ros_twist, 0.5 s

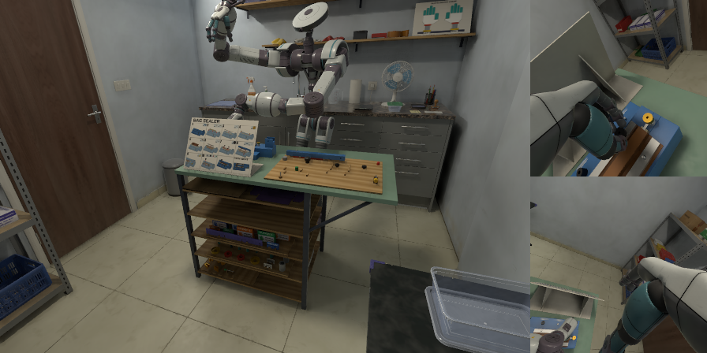R 650 -220 1494, 0 0 -100, 100 0 0, 119, tips 21 -14 152, 30 130 154, 6 130 155. L 698 -173 916, 0 3 -100, -100 7 0, 15, tips 22 -41 153, 33 -76 155, 8 -76 154. Base. Camera 1834 1043 1395, -70 -58 -41, -63 78 -4

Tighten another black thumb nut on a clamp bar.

right_twist: {linear: {x: 0.000, y: 0.000, z: 0.000}, angular: {x: 0.00, y: 0.00, z: 0.00}}
right_gripper: {position: 0.119}
right_thumb: {thumb_x: 0.000, thumb_y: 0.000, thumb_z: 0.000}
right_index: {index_x: 0.000, index_y: 0.000, index_z: 0.000}
right_middle: {middle_x: 0.000, middle_y: 0.000, middle_z: 0.000}
left_twist: {linear: {x: 0.001, y: 0.001, z: 0.001}, angular: {x: 0.01, y: 0.02, z: -1.49}}
left_gripper: {position: 0.001}
left_thumb: {thumb_x: 0.000, thumb_y: 0.000, thumb_z: 0.000}
left_index: {index_x: 0.000, index_y: 0.000, index_z: 0.000}
left_middle: {middle_x: 0.000, middle_y: 0.000, middle_z: 0.000}
cmd_vel: {linear: {x: 0.000, y: 0.000}, angular: {z: 0.000}}
